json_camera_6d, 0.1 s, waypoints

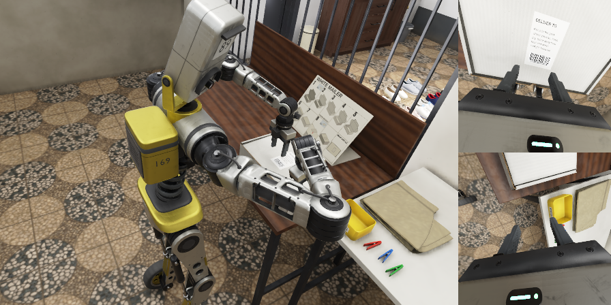R 274 109 1112, 25 61 76, 83 -53 15, 60. L 208 -15 1369, -6 76 65, 49 59 -64, 60. Base. Camera 1824, 8 -76 -64
{"right": {"position": [0.274, 0.109, 1.112], "rotation": [-0.492, -0.593, 0.637, 0.834, -0.531, 0.150], "gripper": 0.060}, "left": {"position": [0.208, -0.015, 1.369], "rotation": [0.869, -0.279, 0.408, 0.490, 0.593, -0.639], "gripper": 0.060}, "base": [0.000, 0.000, 0.000]}

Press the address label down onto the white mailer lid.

{"right": {"position": [0.273, 0.109, 1.111], "rotation": [-0.492, -0.591, 0.639, 0.830, -0.540, 0.140], "gripper": 0.060}, "left": {"position": [0.204, -0.038, 1.358], "rotation": [0.870, -0.295, 0.394, 0.490, 0.596, -0.636], "gripper": 0.062}, "base": [0.000, 0.000, 0.000]}
